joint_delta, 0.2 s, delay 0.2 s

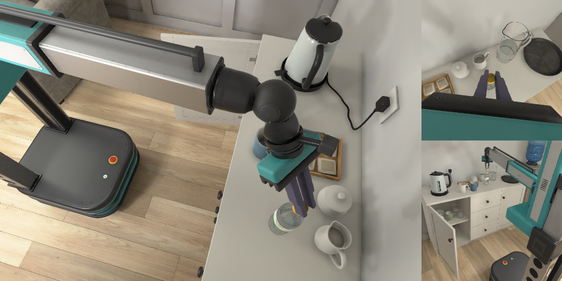R joints 6 95 322 -18 -63 32, 1012 -182 1033, 49 -34 -80, -56 -83 0, 19. Torso joints 654. Camera 840 -374 1612, -10 45 -89, 97 26 2

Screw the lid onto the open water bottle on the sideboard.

R475489539405406728500 T498
